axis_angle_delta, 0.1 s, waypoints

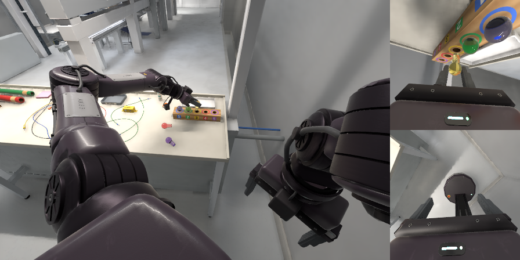R 303 55 242, 0 0 -100, 0 -100 0, 110. L 566 601 96, 73 -19 -66, 25 97 -1, 30. Camera 107 68 584, 46 55 -70, 77 -64 0

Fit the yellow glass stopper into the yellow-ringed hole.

right position: 0.0 0.0 0.0; rotation: 0.81 -0.58 -0.02 0.1
left position: 0.1 0.0 -0.4; rotation: -0.64 -0.75 0.16 2.4; gripper: 0.0
